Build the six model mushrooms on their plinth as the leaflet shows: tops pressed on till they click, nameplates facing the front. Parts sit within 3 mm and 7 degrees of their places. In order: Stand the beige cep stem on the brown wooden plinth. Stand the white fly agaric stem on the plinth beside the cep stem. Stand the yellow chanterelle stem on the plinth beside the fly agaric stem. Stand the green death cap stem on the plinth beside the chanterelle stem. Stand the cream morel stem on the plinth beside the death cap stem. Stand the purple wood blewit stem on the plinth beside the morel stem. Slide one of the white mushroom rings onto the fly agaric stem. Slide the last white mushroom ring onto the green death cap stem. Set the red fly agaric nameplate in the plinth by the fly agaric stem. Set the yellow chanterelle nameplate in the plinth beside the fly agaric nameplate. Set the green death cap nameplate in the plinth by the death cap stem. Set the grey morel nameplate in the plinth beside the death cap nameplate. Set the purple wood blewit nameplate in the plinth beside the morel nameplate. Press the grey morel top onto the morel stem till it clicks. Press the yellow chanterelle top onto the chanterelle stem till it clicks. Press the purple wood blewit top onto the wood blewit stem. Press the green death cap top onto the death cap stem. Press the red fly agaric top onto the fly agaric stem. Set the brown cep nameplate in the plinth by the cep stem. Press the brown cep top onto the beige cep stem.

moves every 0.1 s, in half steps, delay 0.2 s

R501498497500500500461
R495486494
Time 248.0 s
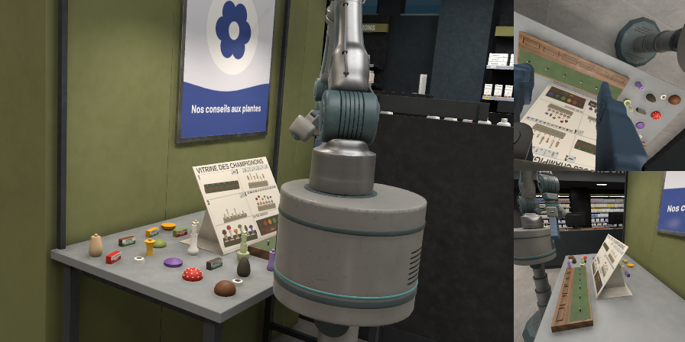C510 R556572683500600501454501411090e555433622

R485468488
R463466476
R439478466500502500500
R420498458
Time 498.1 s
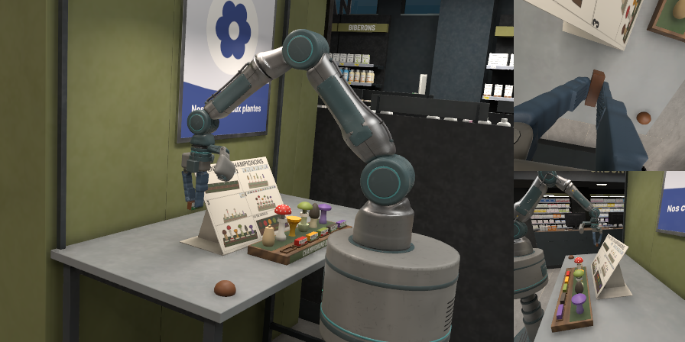C510 R463602655498600500581502441016e534479624

R610512500499498498500
R611514505
R611514508
R610514511
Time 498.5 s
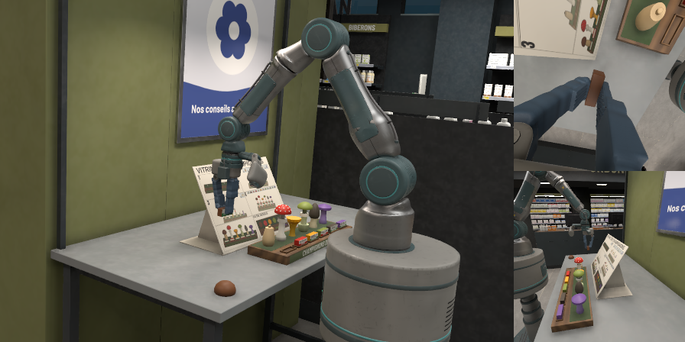C510 R487605655498600500581502442016e546471623

R610518514
R609522517
R604530520
R598540522502498499500
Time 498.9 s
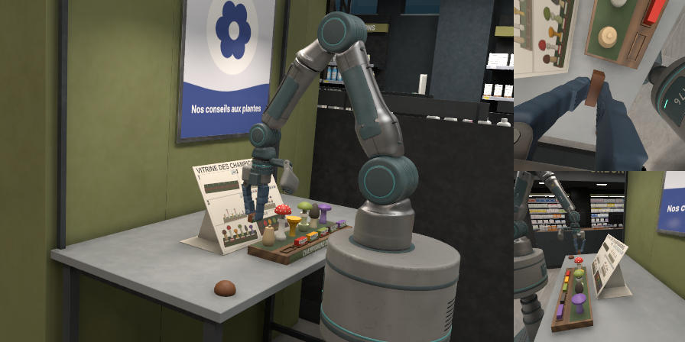C510 R507608657498600499582502442016e557467624

R583552520
R566560518
R541556511
R519544504
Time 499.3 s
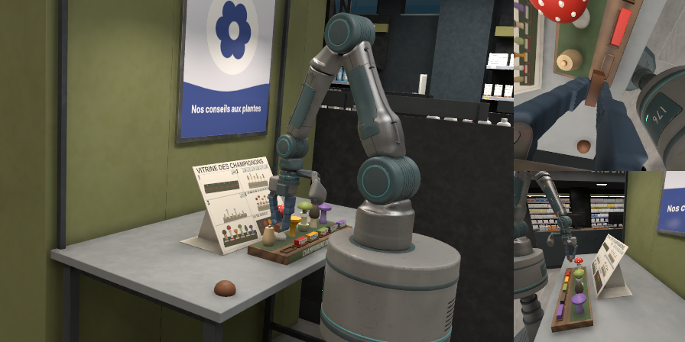C510 R530617662497600500582502443016e561468630

R507524500
hold
hold
hold
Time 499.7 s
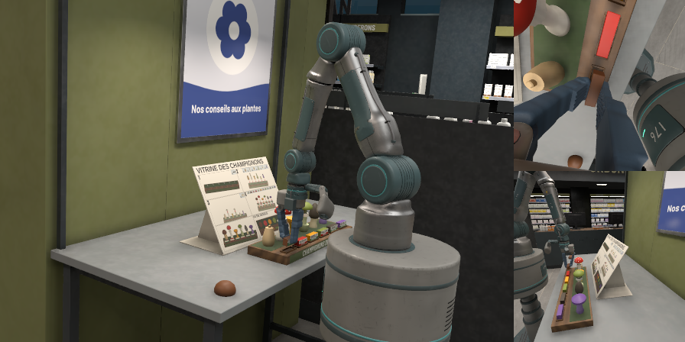C510 R536627663498600500582501443016e557472639

hold
hold
R499498498
R498498497
hold
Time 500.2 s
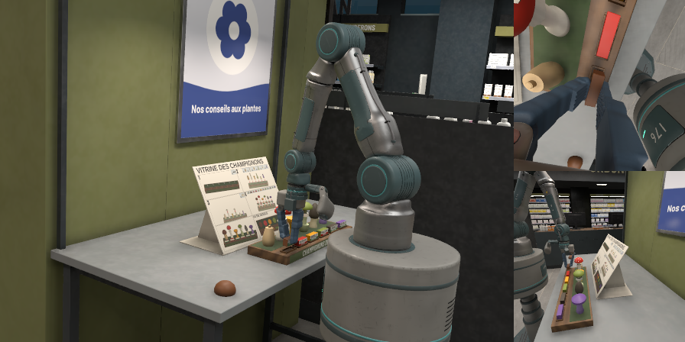C510 R536627663498600500582501443016e557473639

hold
hold
R502502499
R502506499
R502508499
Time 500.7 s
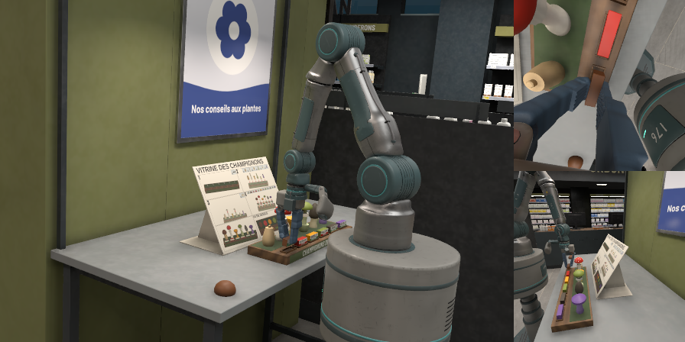C510 R536627663498600500582501443016e557473639

R502508499
R502510499
R501510497
R501510497
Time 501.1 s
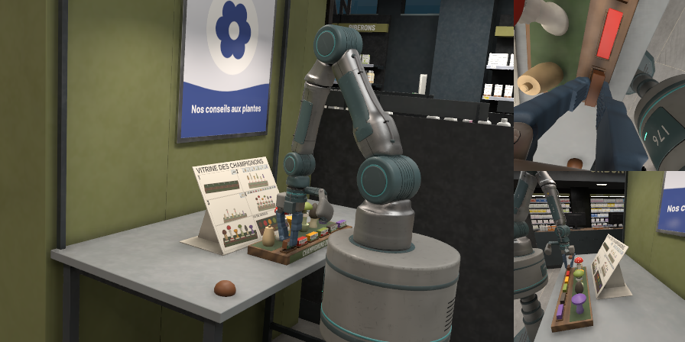C510 R536630664498600500582501443016e556474641

R501508497
R502508499
R502508499
hold
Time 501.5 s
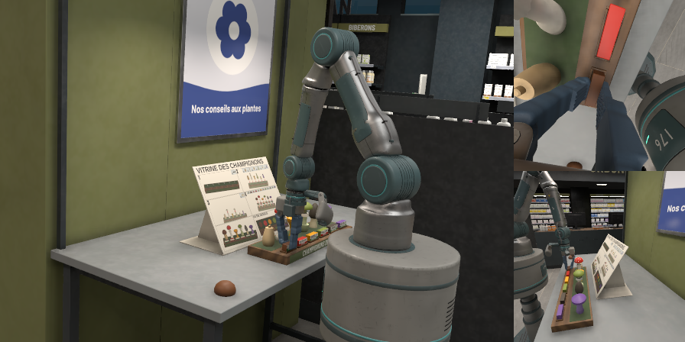C510 R536632663498600500582501443016e554476643

R502498499
hold
hold
hold
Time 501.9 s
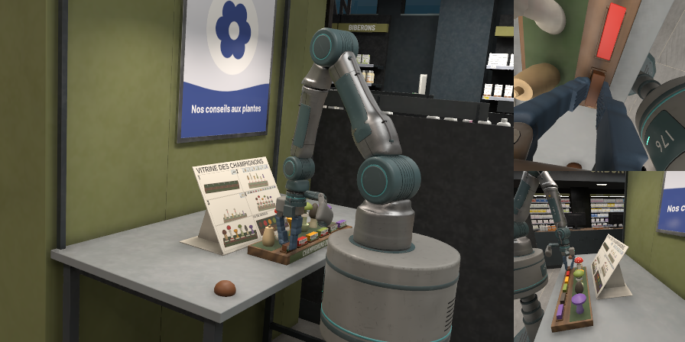C510 R536632663498600500582501443016e554476643

hold
hold
R502498499500502500510
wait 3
R500498497
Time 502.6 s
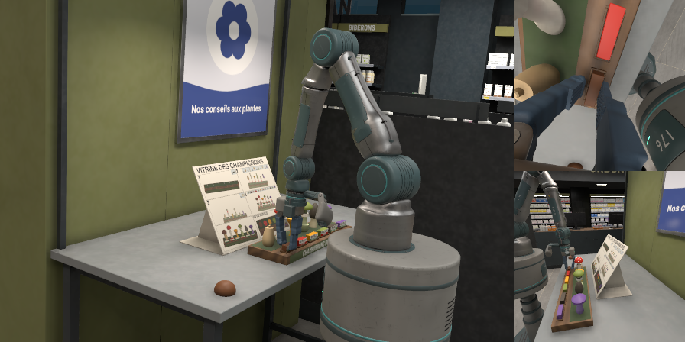C510 R536632664498600500582501443024e554476643

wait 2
R502486496500500500513
R504474495
R504468495
R501468494
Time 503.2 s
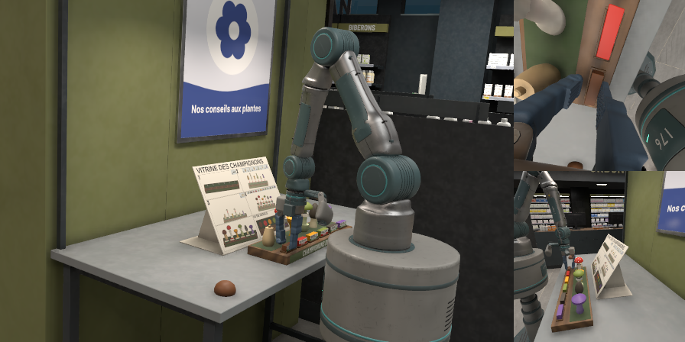C510 R536631663499600500582501442036e554476643

R490462482500502500500
R479456463500506500500
R468464437499510498500
R457478417499514498500
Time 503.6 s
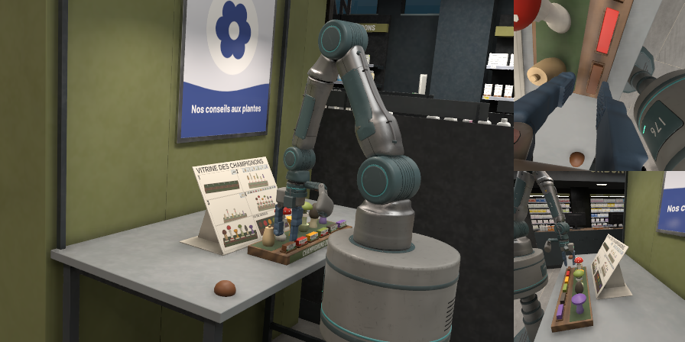C510 R535625662498600500581501442039e558471636

R451490409497516500500
R450496407497516500500
R450498406496516498500
R448498403496516498500
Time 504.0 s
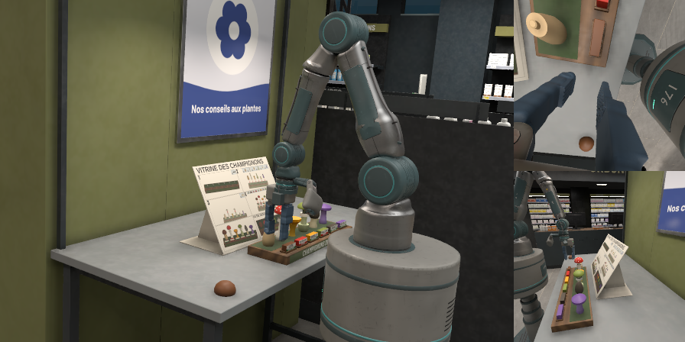C510 R526620647500600500575500434039e557467624

R449498404497518500500
R449498406496518502500
R448498404494516500500
R448498406496516499500
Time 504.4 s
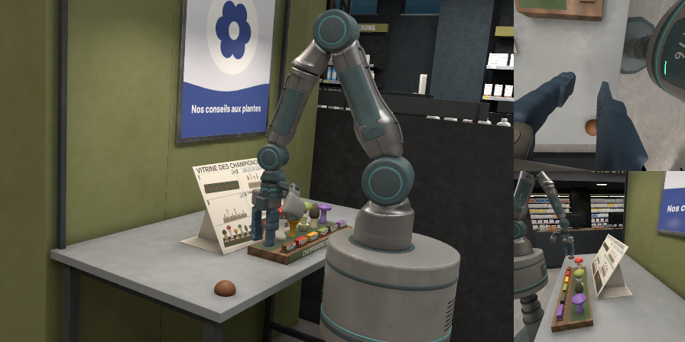C510 R514620624501600499565498424039e550467614

R449500406496516499500
R450500405496516499500
R449506406496516499500
R450514410496516500500
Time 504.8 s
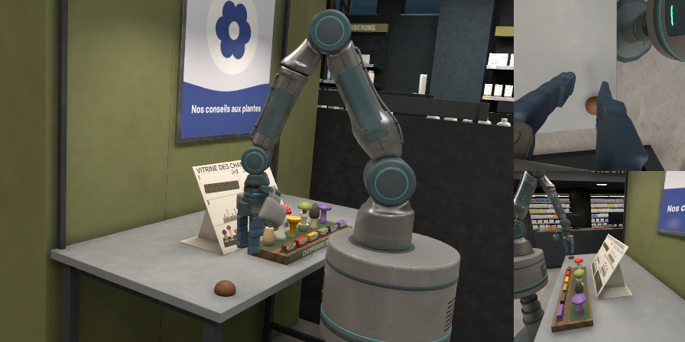C510 R503620604502600497556497417039e545469603

R455528421496514500500
R464540436496512500500
R479542461
R491538481497504501500
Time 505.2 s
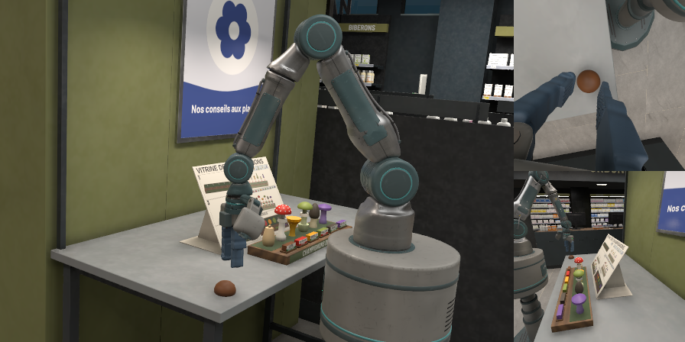C510 R494623588503600496547495412039e536474594

R498522495
hold
hold
hold
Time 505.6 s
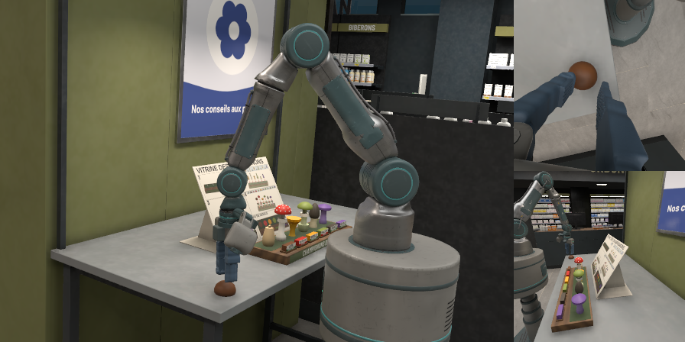C510 R491631582503600495544494410039e528479590

hold
hold
R504498502
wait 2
R504496502
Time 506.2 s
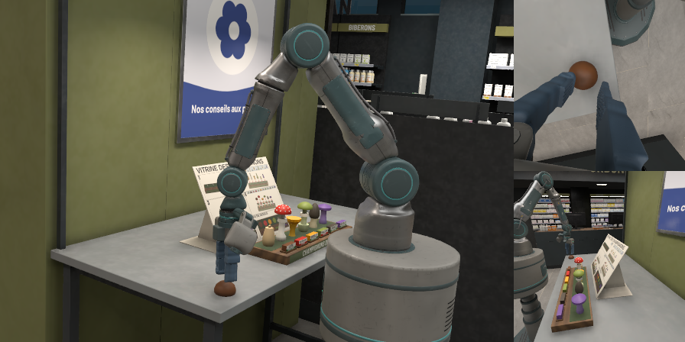C510 R491631582503600494544494410039e528479591

hold
hold
R502498501500500500528
hold
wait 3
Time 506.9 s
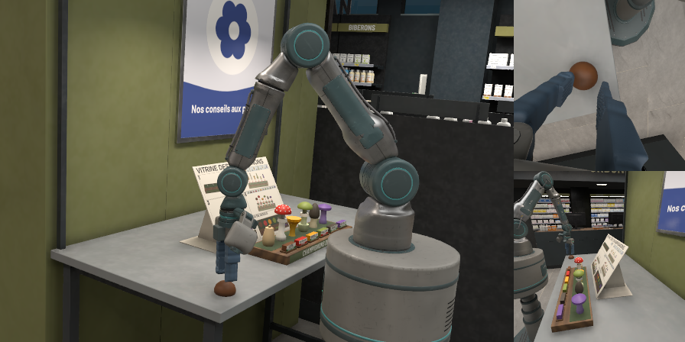C510 R491631582503600494544494410049e529479591

hold
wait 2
R504516502499500502500
R505534502
R505544502
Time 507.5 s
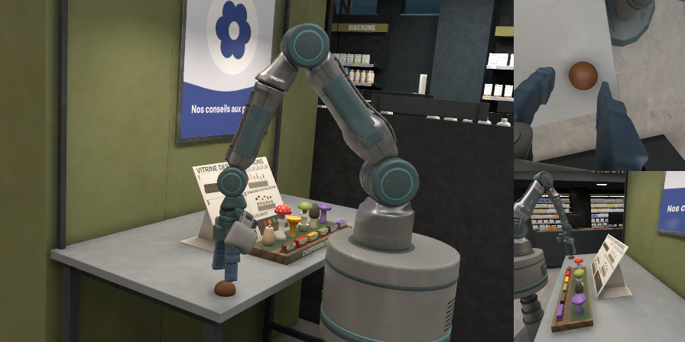C510 R491631582503600494544494410067e529479591

R504538502
R502530501
R502520501
R502510501
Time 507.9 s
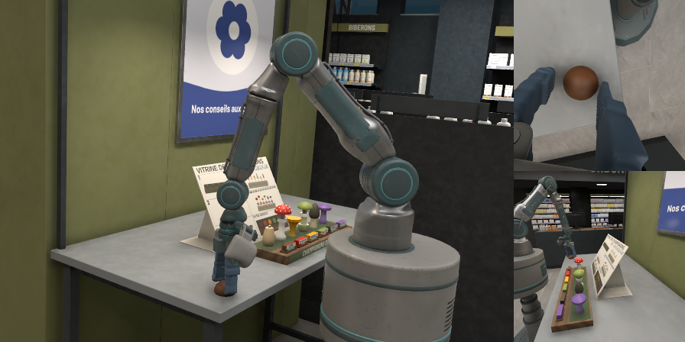C510 R491640583503600494544494410067e522485590

hold
hold
R502498501499500502478
hold
hold
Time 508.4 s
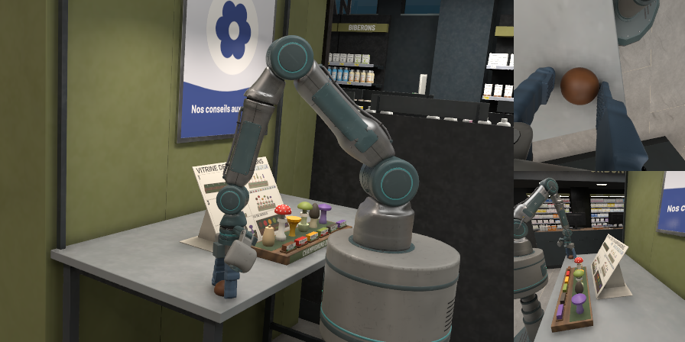C510 R491642583502600494544494410067e520487590

hold
hold
hold
hold
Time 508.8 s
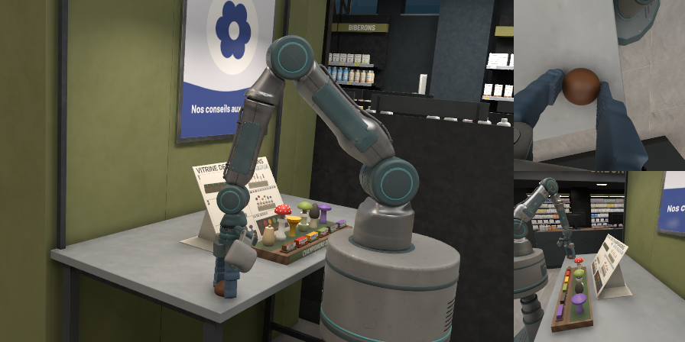C510 R491642583502600494544494410056e520487590

hold
R506474507
R510450517
R518434543
R527434569
R532442586
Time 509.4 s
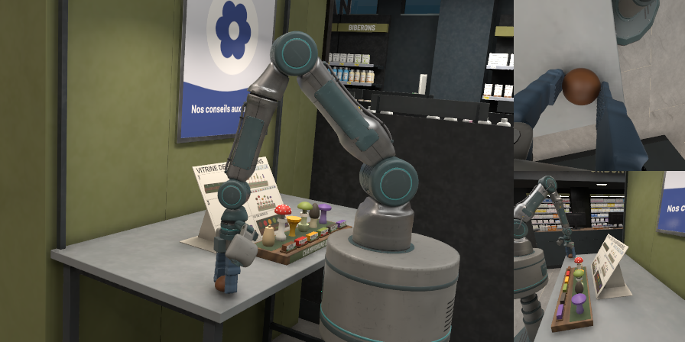C510 R491639583501600494544494410056e524483592

R535454594
R537464599
R538470602
R538472604503500497500
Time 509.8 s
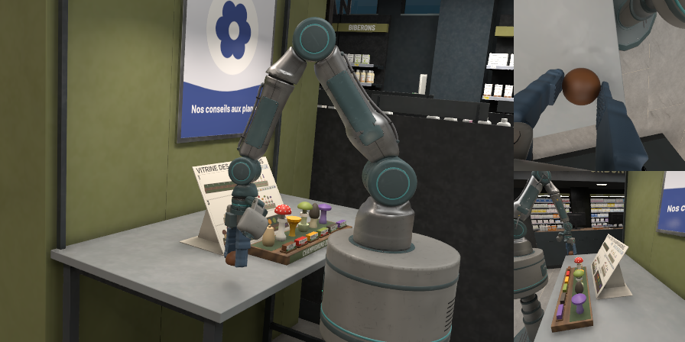C510 R497625601501600493544493411056e536474602

R538472604
R538474604
R538474602
R538474604
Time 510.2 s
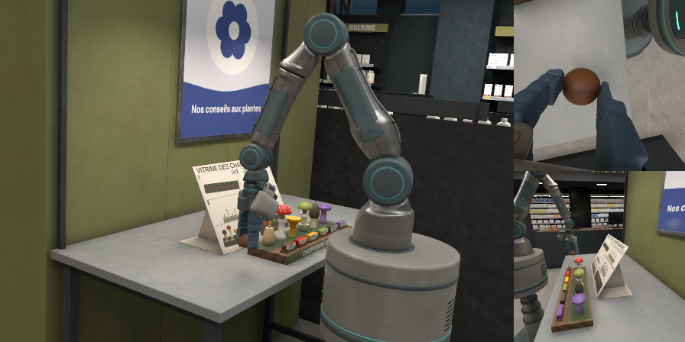C510 R505619623502600493544493411056e545470613

R538474604
R538474604
R537476601
R535486596
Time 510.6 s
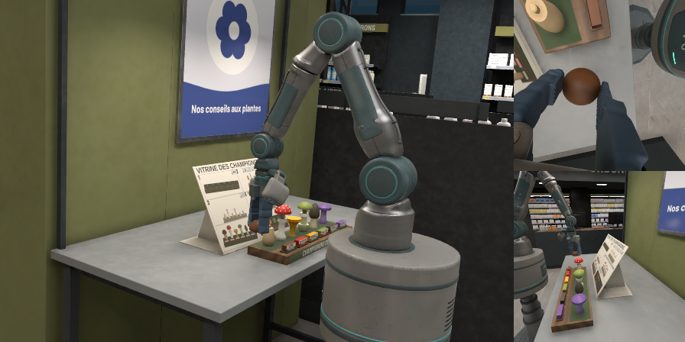C510 R512614644502600493544493410056e553468622

R530502585
R521518557
R511528531
R504520511
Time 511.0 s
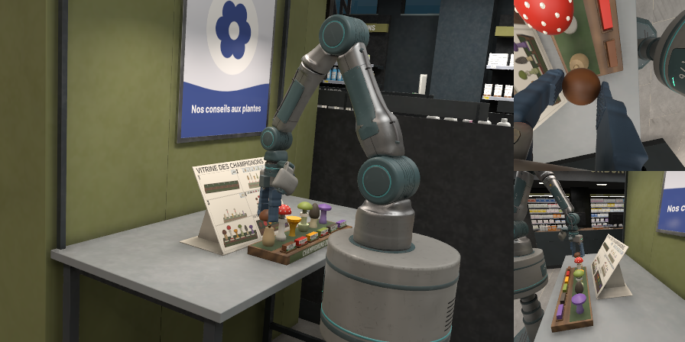C510 R520612665502600494544493410056e558469630

hold
hold
hold
hold
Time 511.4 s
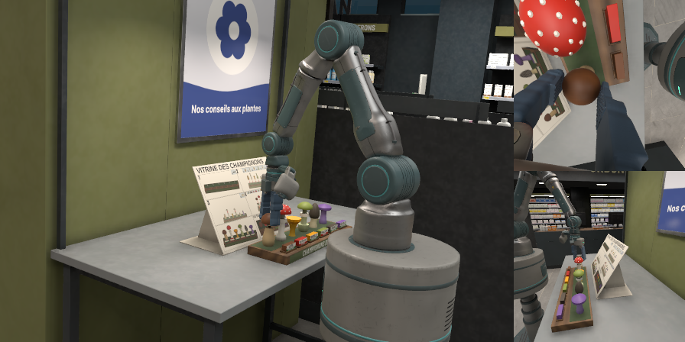C510 R521616669503600494544494410056e556471635

hold
hold
R500498496
hold
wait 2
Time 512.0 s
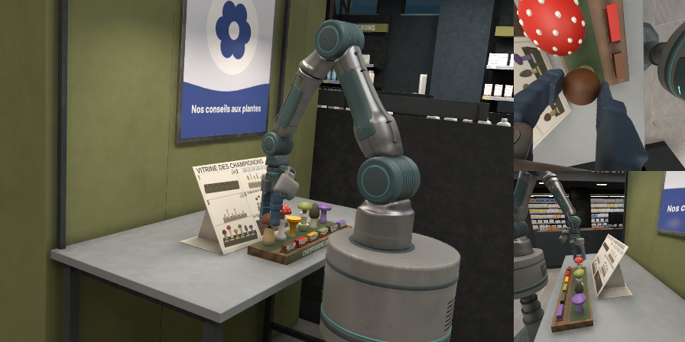C510 R521616669503600494544494410056e556471635

R501500498502502501500
R501502498
R502506496
R502508496
R501510498
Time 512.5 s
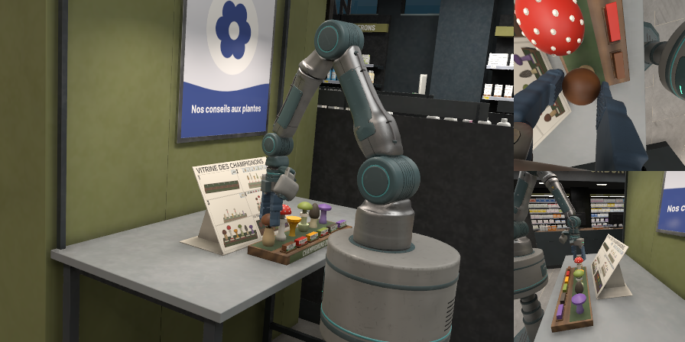C510 R521616669502600495543495410056e556471635

R501508498
R503508499
R503508499
R501510498
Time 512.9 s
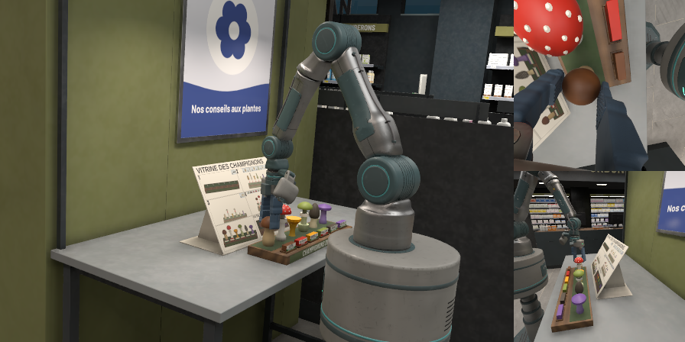C510 R521619669502600495543495410056e554472636

R501512498
R501508498
R502502496
R502498496
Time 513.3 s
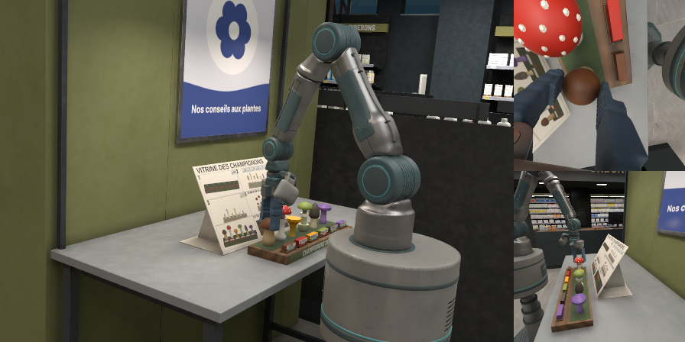C510 R521620669502600496543495410056e554473637

hold
hold
R501498498500500500511
hold
hold
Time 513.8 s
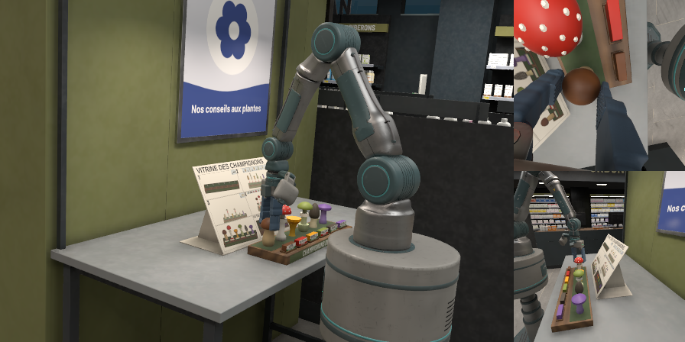C510 R521620669502600495543495410056e554473637

hold
hold
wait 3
R503486497500500500523
R504472495500502500500
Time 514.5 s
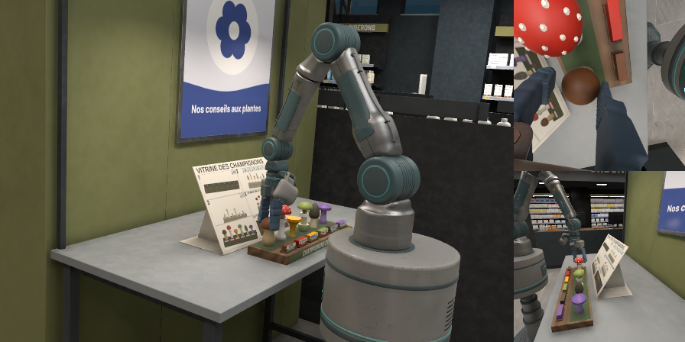C510 R521620669502600495543495410067e554473637

R504466495
R503464499502502501500
R507442505502506501500
R512414512501514498500
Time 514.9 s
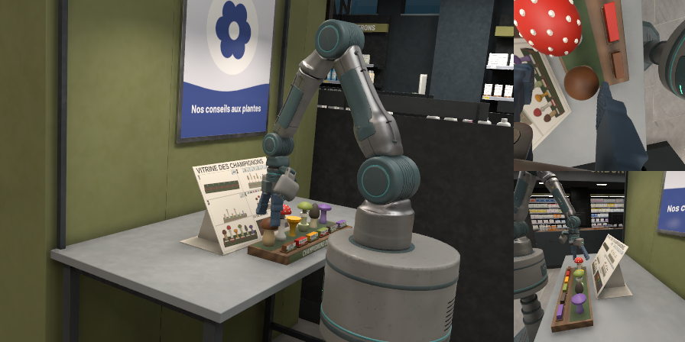C510 R521615668502600495542495410090e556471634

R521400522501524498500
R526404529503532499500
R529418533503536499500
R530432535502536499500
